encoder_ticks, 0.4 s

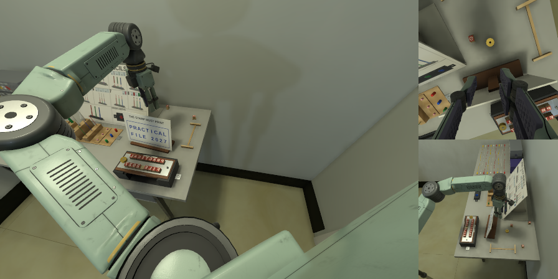R joints -37 111 89 74 70 97 22, 817 -19 962, 0 0 -100, -86 -50 0, 36. Torso joints 611. Base. Camera 228 -32 1338, 61 -27 -75, -41 -91 0
1628,3306,3064,2885,2847,3147,2298,36,611,0,0,2048

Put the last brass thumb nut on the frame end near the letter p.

1680,3238,3133,2896,2895,3060,2147,36,611,0,0,2048
